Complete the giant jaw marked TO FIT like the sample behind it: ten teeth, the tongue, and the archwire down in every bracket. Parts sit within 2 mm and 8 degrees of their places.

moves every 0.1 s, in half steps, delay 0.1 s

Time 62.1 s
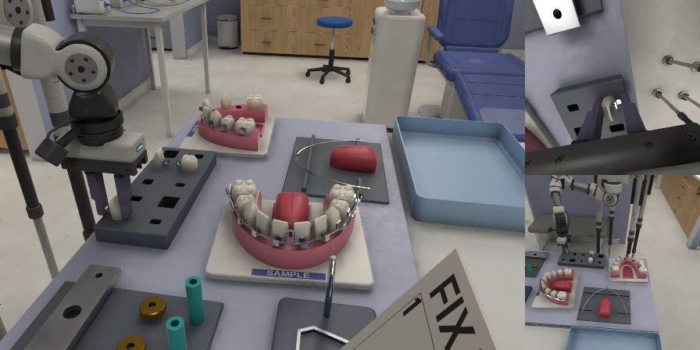C529 R443590384500600500401500517028e355510375

R500422500502494501500e492470509
R502418508502492501500e495464511
R506424523500492500500e502462511
R512442554500492500500e516468508
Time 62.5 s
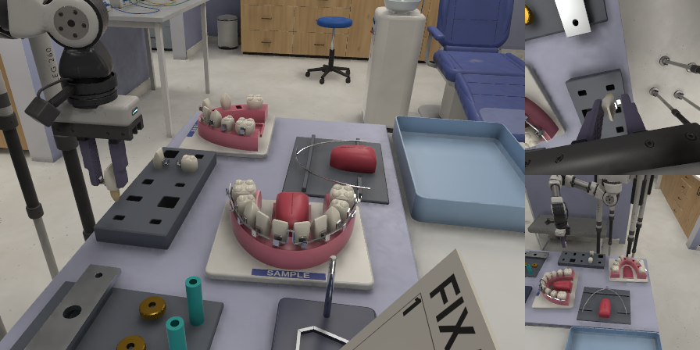C529 R443576386500600500401500513028e354504378

R520460581500492500500e531474504
R524482601500490500500e546502493
R526494607500490500500e561522485
R526502607502490501500e568516488
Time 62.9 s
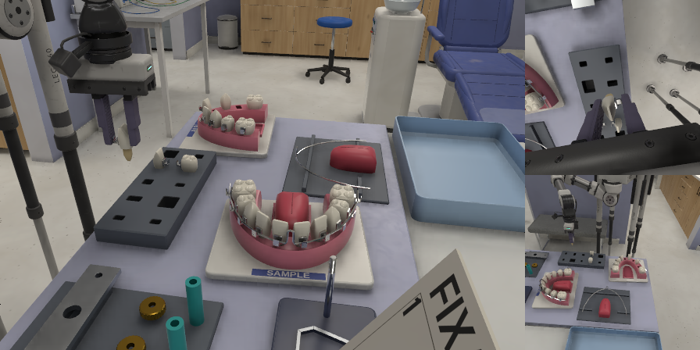C529 R447569403500600499400500506028e362502377

R526502607502490501500e574496497
R525500609500490500500e582486504
R525500609500490500500
R525500609500490500500
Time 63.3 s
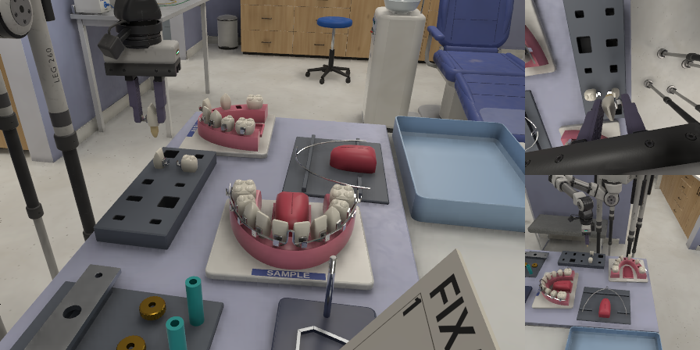C529 R453569428500600499400500498028e379501377

R526500607501490498500e598508516
R525500609501490498500e605528516
R525502609502490501500e609522525
R526504607502490501500
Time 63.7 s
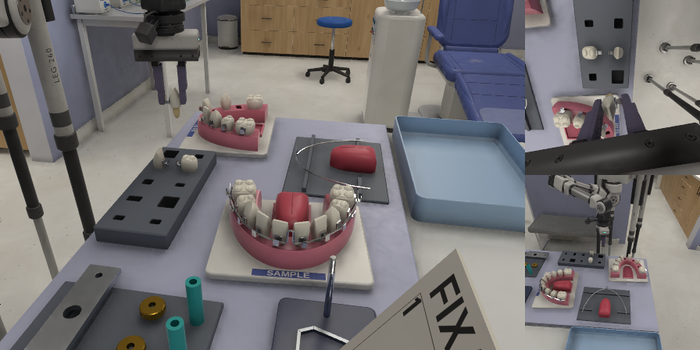C529 R458569448500600499400500492028e401503381

R526506607500492500500
R525508602501492498500
R522514589501492498500
R516514566501494498500
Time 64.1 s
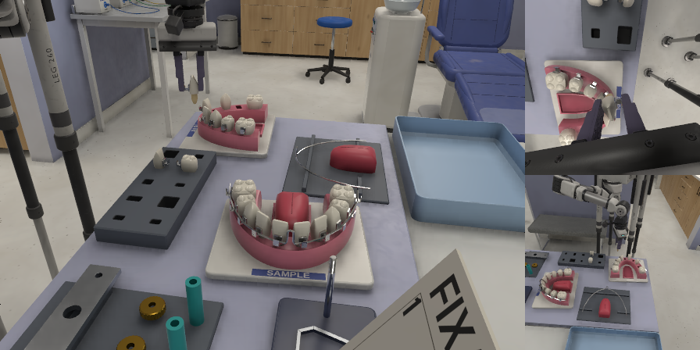C529 R463570469500600499401500486028e421501392

R510514546500494500500
R504508522
hold
hold
